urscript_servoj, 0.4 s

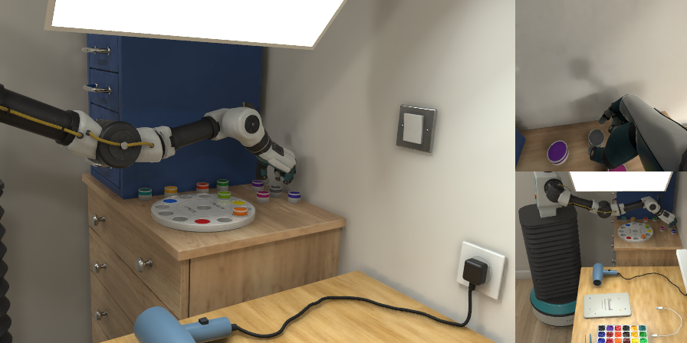R joints 64 10 41 0 -55 50, 773 -344 47, 35 34 -87, 69 -72 0, 23, tips 15 20 124, 15 74 125, 7 43 74, -10 40 66, -21 39 59. Torso joints 284. Base. Camera -275 -1099 377, 77 60 -23, 63 -78 5
servoj([1.1237, 0.1720, 0.7116, 0.0014, -0.9614, 0.8683])
rq_move(193)
set_thumb([0.015, 0.020, 0.124])
set_index([0.015, 0.074, 0.125])
set_middle([0.007, 0.043, 0.074])
set_ring([-0.010, 0.040, 0.066])
set_little([-0.021, 0.039, 0.059])
set_torso([0.284])
set_base([0.000, 0.000, 0.0000])

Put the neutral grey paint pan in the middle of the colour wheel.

servoj([1.1250, 0.1654, 0.6671, -0.0086, -0.9168, 0.8748])
set_index([0.016, 0.073, 0.125])
set_little([-0.021, 0.039, 0.060])
set_base([0.000, 0.000, 0.0003])
